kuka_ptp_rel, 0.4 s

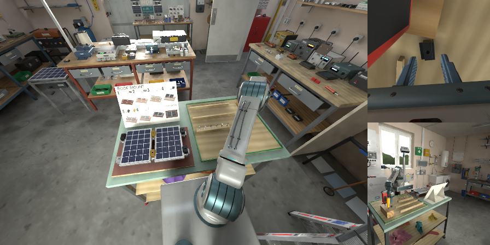R joints 33 59 -15 62 14 62 26, 570 -426 87, -1 0 -100, -96 -29 1, 41. Torso joints 610. Base. Camera 0 137 738, 64 -11 -76, -17 -99 0

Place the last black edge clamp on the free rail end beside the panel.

PTP_REL {A1 0.14, A2 0.81, A3 0.11, A4 -0.19, A5 0.10, A6 -0.60, A7 -0.09}
